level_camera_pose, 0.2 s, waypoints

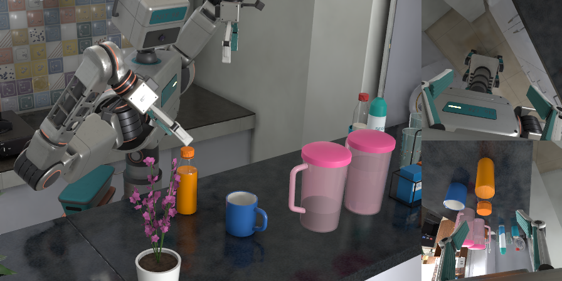R -68 581 1412, 64 74 19, -42 13 90, 100. L 75 513 1907, 0 100 0, -18 0 -98, 144. Camera 793, 1 39 92, 100 -3 0
R483645603564574519458513590100 L519628727500600500482500402144

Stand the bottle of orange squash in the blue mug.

R475647596554582519466501594100
